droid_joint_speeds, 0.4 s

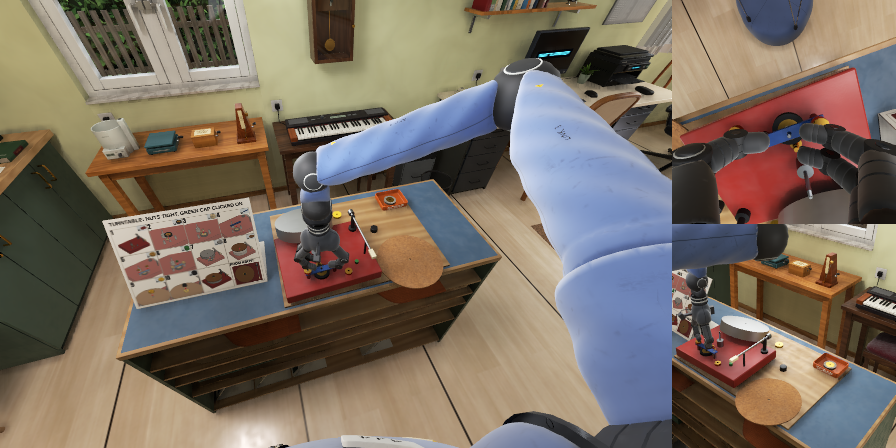R joints 94 22 -114 112 -70 -7 102, 645 -31 973, 2 -3 -100, 24 97 -2, 33, tips 0 -28 158, 15 27 160, -15 27 160. Torso joints 871. Base. Head -7 46. Camera 138 -15 1688, 69 -8 -72, -12 -99 0

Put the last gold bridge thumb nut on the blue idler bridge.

[0.07, 0.13, -0.10, 0.07, 0.10, 0.03, -1.68, 0.79, 0.000, 0.000, 0.000, 0.000, 0.000, 0.000, 0.000, 0.000, 0.000, -0.003, 0.000, 0.000, 0.000, 0.00, 0.00]
